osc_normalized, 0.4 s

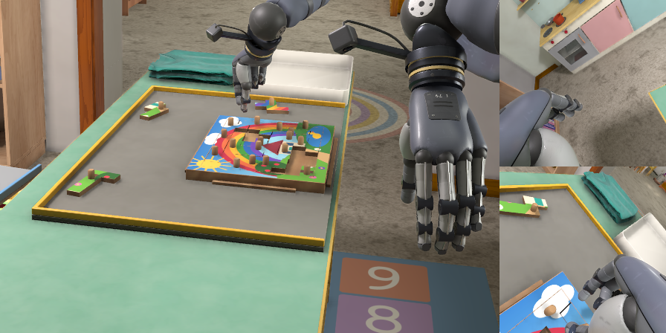R 383 -468 80, 1 0 -100, 6 -100 0, 17, tips 15 25 125, 15 69 125, 6 44 74, -10 40 66, -21 39 60. L 359 430 231, 0 0 -100, -17 -99 0, 96, tips 15 12 123, 21 -106 124, 4 -106 125, -13 -107 122, -28 -104 102. Base. Camera 707 1185 595, -19 -91 -37, -98 19 5

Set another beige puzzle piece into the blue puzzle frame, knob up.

[-0.123, -0.208, 0.000, 0.008, 0.007, -0.457, 0.66, 0.000, 0.000, 0.000, 0.000, 0.000, 0.000, 0.000, 0.000, 0.000, 0.000, 0.000, 0.000, 0.000, 0.000, 0.000, 0.000, 0.000, 0.000, 0.000, 0.000, 0.000, -1.00, 0.000, 0.000, 0.000, 0.000, 0.000, 0.000, 0.000, 0.000, 0.000, 0.000, 0.000, 0.000, 0.000, 0.000, 0.000, 0.000, 0.000, 0.000]
